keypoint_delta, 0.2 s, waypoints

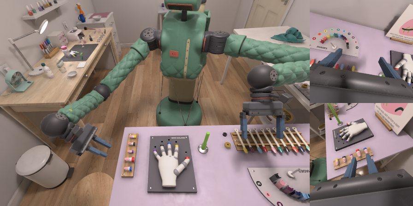R -237 549 291, 74 65 -17, -21 -1 -98, 29. L 353 485 295, -3 72 -69, -100 0 3, 110. Base. Camera 675, -5 71 71, 100 7 0

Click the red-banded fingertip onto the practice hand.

R537511446480518531495519529 L499500500500499501500499501 B500500500
